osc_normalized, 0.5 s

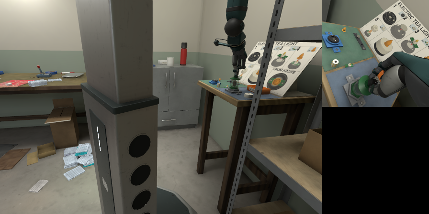R 565 3 903, 0 0 -100, 100 -3 0, 4, tips 8 34 124, 21 60 126, 7 45 76. Base. Camera -270 -431 1034, 58 73 -36, 79 -61 2

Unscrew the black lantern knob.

[0.000, 0.000, 0.000, 0.000, 0.000, 0.000, 0.80, -0.032, -0.103, 0.017, 0.023, 0.103, 0.029, 0.000, 0.000, 0.000, 0.000, 0.000, 0.000]
